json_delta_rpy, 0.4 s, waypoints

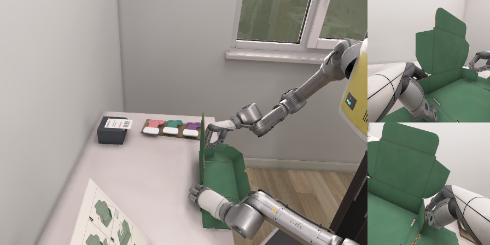R 579 -149 848, 35 33 -88, 93 -1 36, 0, tips 19 53 129, 22 60 137, 5 45 130, -11 55 132. L 600 107 828, -1 -72 -69, -90 31 -31, 60, tips 13 -14 130, 24 -91 135, 6 -92 135, -11 -92 131. Base. Camera 721 858 1598, -2 -85 -53, -100 -1 6

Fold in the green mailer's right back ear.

{"right": {"position": {"x": -4.1, "y": 16.9, "z": 0.0}, "rotation": {"roll": -2.5, "pitch": -1.5, "yaw": -1.0}, "thumb": {"thumb_x": 5.9, "thumb_y": 27.1, "thumb_z": -17.6}, "index": {"index_x": -2.2, "index_y": -26.6, "index_z": -13.0}, "middle": {"middle_x": 0.5, "middle_y": -2.5, "middle_z": -1.2}, "ring": {"ring_x": 0.0, "ring_y": 0.1, "ring_z": 0.1}}, "left": {"position": {"x": -0.4, "y": -0.7, "z": -13.3}, "rotation": {"roll": -0.1, "pitch": -1.5, "yaw": -0.3}, "grip": 0.69, "thumb": {"thumb_x": -2.0, "thumb_y": 10.2, "thumb_z": 2.0}, "index": {"index_x": 0.0, "index_y": -0.3, "index_z": -0.3}, "middle": {"middle_x": 0.7, "middle_y": 0.0, "middle_z": 0.3}, "ring": {"ring_x": 0.0, "ring_y": 0.2, "ring_z": 0.0}}, "base": {"forward": 0.0, "left": 0.1, "turn_left": 0.0}}
